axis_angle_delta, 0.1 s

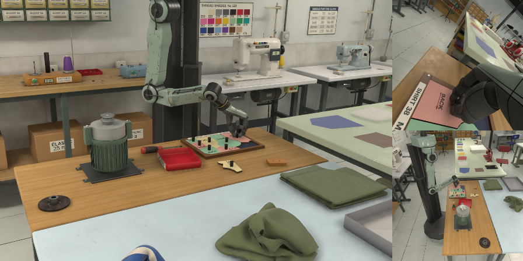R 77 366 37, -4 6 -100, -51 85 7, 4, tips 19 45 149, 31 67 150, 8 69 150, -13 50 72. Base. Camera 1929 602 679, -92 -22 -32, -24 97 2

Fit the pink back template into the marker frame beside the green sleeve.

position: 0.0 -0.1 0.1; gripper: 0.6; thumb: 0.0 -0.1 0.0; index: 0.0 0.1 0.0; middle: 0.0 0.1 0.0; ring: 0.0 0.0 0.1
